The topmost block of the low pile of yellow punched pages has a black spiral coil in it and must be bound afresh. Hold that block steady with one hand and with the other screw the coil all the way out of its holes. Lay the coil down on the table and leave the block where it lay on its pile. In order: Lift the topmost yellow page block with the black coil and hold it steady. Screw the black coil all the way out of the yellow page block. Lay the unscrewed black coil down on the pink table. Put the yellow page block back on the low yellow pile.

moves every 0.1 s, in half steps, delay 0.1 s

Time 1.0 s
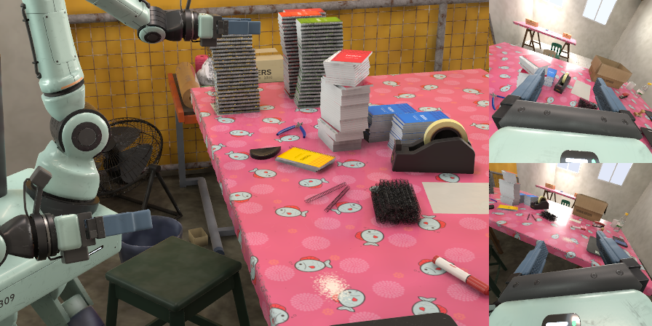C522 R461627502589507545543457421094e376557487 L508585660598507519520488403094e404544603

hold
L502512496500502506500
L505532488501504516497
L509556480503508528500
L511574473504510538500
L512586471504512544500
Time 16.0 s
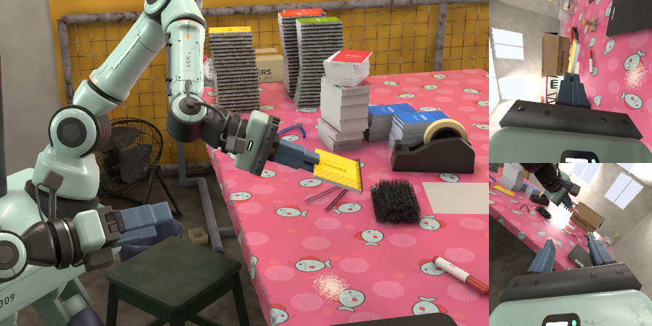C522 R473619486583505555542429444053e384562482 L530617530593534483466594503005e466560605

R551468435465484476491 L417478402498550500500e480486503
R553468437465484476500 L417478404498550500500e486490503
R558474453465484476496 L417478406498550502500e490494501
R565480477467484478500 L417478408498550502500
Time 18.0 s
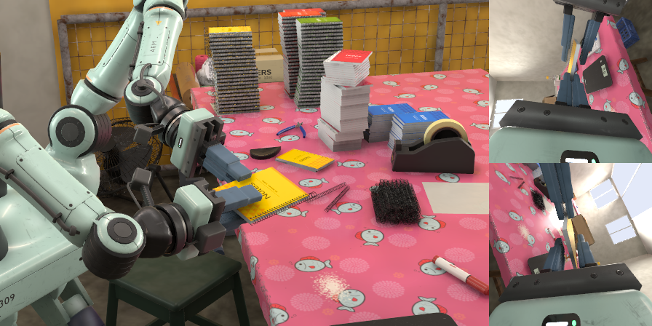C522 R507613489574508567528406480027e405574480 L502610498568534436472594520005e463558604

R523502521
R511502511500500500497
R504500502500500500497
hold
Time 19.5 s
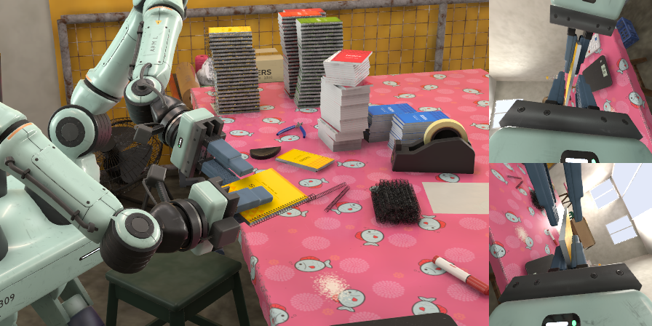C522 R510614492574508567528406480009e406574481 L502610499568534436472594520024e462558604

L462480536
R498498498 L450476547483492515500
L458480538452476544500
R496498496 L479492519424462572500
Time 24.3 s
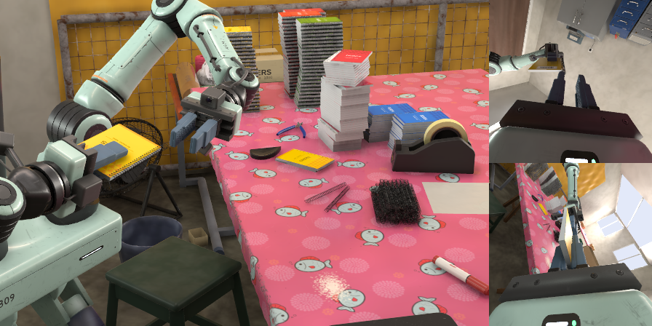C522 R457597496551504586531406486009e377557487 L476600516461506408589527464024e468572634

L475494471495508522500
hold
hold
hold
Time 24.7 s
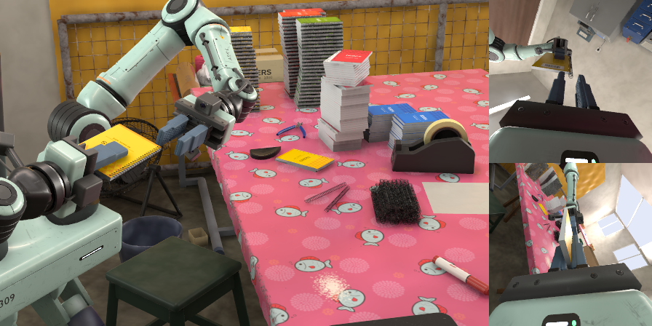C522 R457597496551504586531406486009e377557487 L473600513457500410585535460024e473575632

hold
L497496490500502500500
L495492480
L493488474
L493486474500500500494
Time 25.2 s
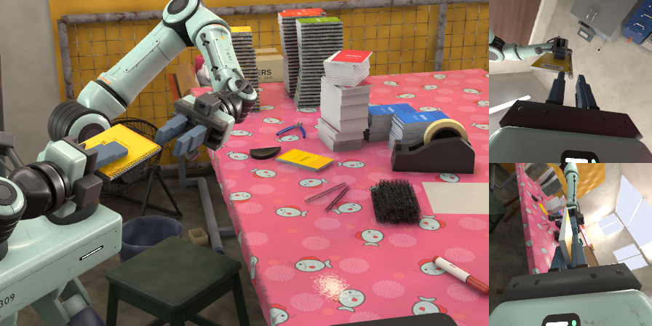C522 R457597496551504586531406485009e377557487 L472598510456500410584535459020e474575630

L495490482
L497494490
hold
hold
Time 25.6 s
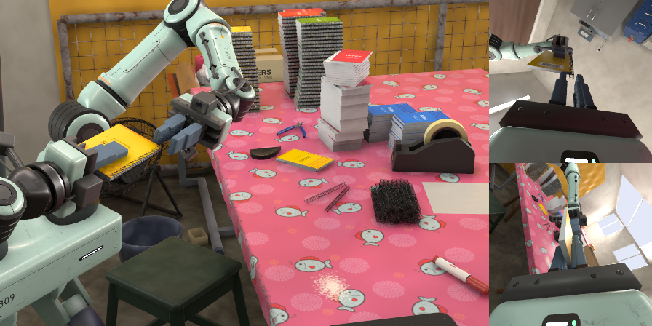C522 R457597496551504586531406485009e377557487 L471597508457500410585535459018e474574628

hold
L494496502500500500495
L490496503
L486504505
L486516505
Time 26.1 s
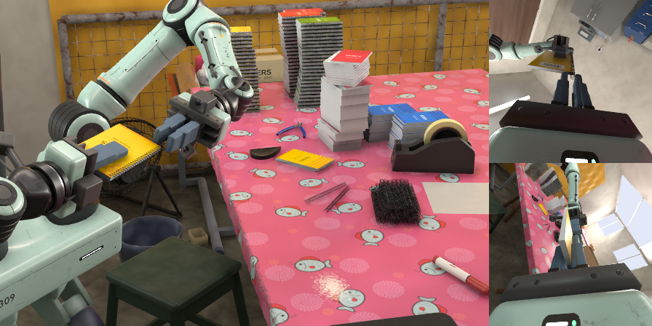C522 R457597497551504586531406486009e377557487 L470597508457500410585535460013e473574629

L486528505
L488534505e518526509
L502532498
L516524491
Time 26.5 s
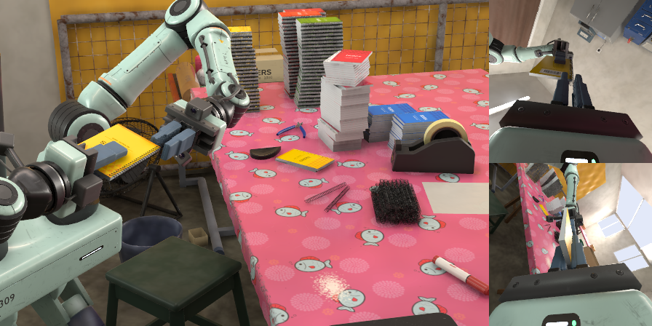C522 R457597497550504586531406486009e377557487 L469602509457500410585535460013e476577630

L525504487
L523482489
L518468493
L514462495
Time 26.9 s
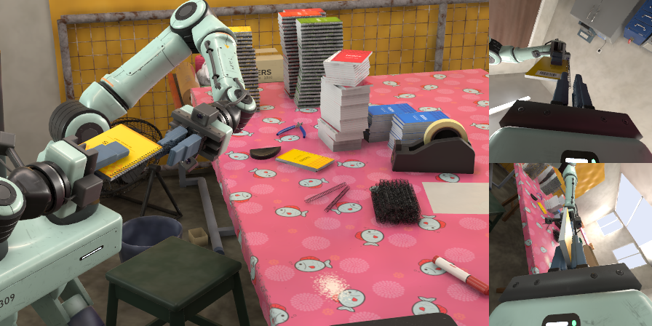C522 R457597496553504585531406485009e376557487 L472600507456500410584535459013e477577628

L500466502
L486476507
L477496511
L477516511
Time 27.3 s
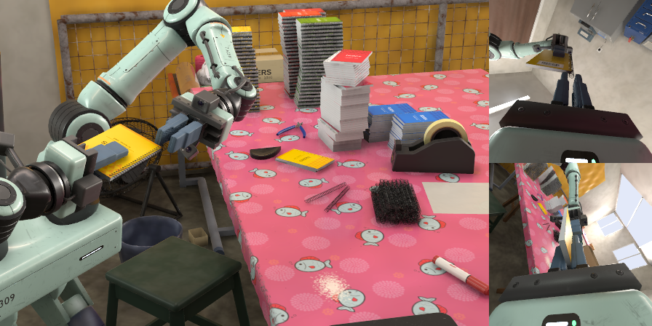C522 R457597497551504586531406486009e377557487 L470597508457500410585535460013e473573628

L484532509e511522515
L488538507
L502534502
L518524495
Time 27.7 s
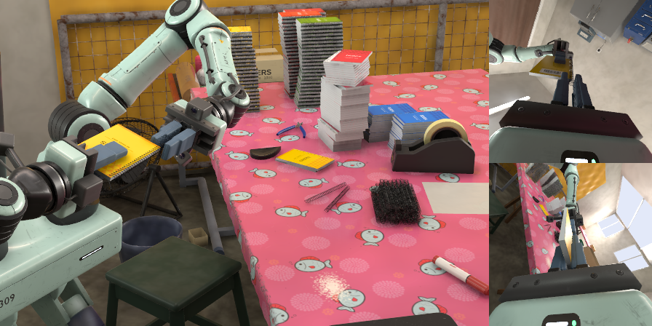C522 R457597497550504586532406486009e377557487 L469602509457500410585535460013e475577630

L524502491
L524482491
L520468493
L516462497
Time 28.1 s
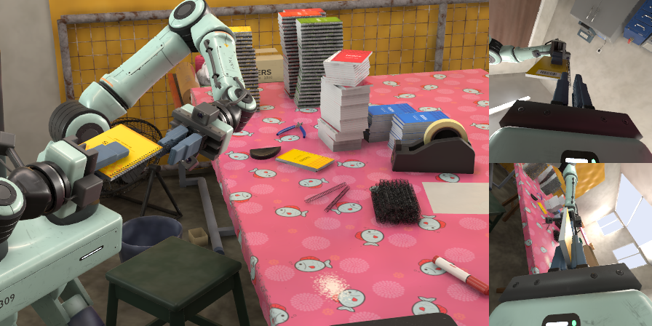C522 R457597496552504585531406485009e376557487 L472600508456500410584535459013e476576628

L502466502
L486476509e479484511
L477498513
L477518515
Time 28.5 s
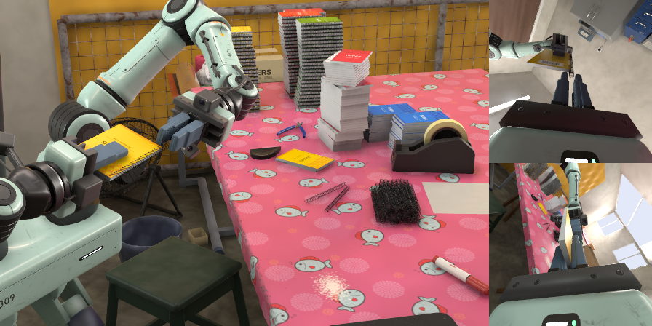C522 R457597496551504586531406486009e377557487 L471597509457500410585535459013e473573629

L483532513
L490536509
L504534500
L518524493
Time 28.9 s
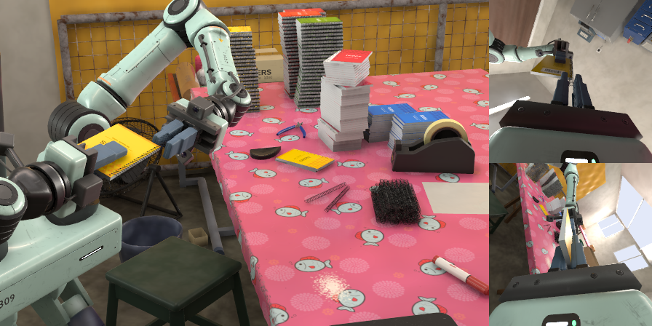C522 R457597497550504586531406486009e377557487 L470602511457500410585535460013e474576631

L525502489
L524482491
L520468493
L516462497
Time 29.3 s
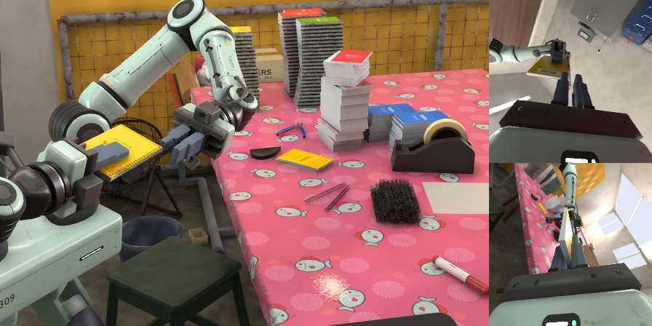C522 R457597496552504585531406485009e376557487 L473601509456500410584535459013e475576629

L500466504e484482503
L486476509e479484513
L477496513e487494517
L477518513
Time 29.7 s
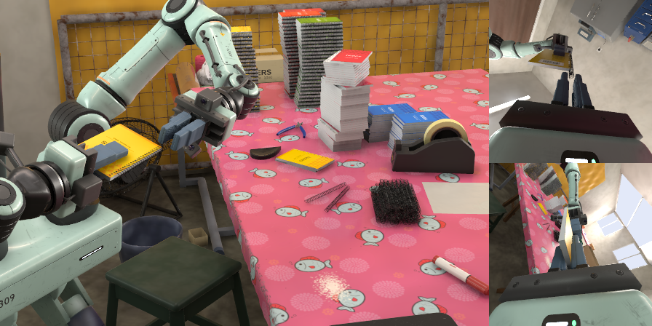C522 R457597496551504586531406486009e377557487 L472597510457500410585535459013e472573630

L483532511
L490538509
L504534502
L516524493
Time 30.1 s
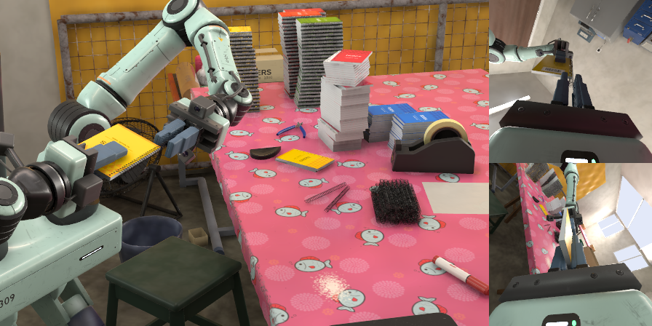C522 R457597497550504586531406486009e377557487 L470602512457500410585535460013e474575631

L525502489
L522482491500502500505
L512468499
L502464502
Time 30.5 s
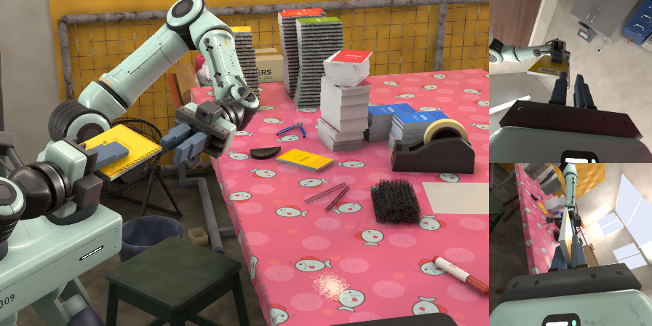C522 R457597496552504585531406485009e377557487 L473600511456500410584535458018e475575629

L498474504
hold
hold
hold
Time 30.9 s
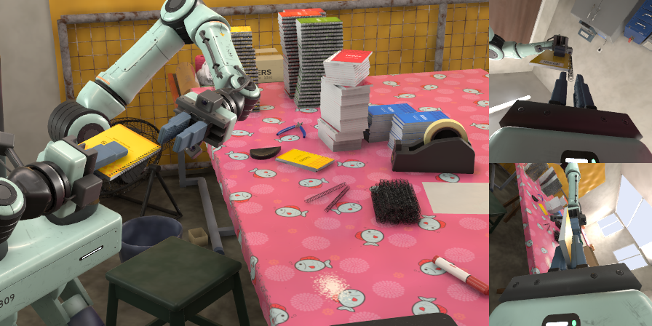C522 R457597496551504586531406486009e377557487 L473597511456500410584535459018e472573629

hold
L492496502500498498495
L488494503
L484502507
L486516509500500500500e503512512
